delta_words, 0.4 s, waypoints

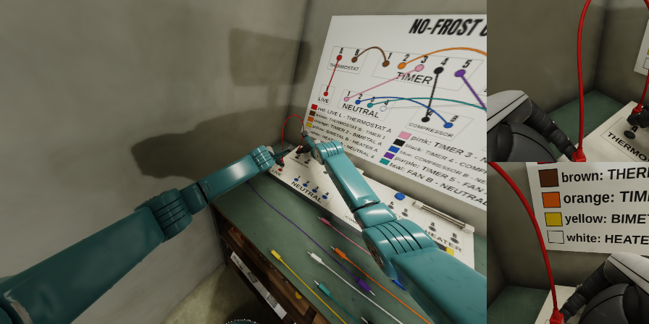R 256 450 583, -45 71 53, 77 2 63, 0, tips 15 37 124, 16 59 126, 7 45 64. L 154 448 502, 66 72 20, 33 -4 -94, 1, tips 15 -36 124, 16 -59 126, 7 -44 64. Base. Camera 524, 0 66 75, 100 0 0

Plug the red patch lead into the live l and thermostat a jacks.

R right 1 down 2 close 1t501508498i502490497m500500500 L left 1 down 2 away 1 close 1t501495499i501506498m500500500
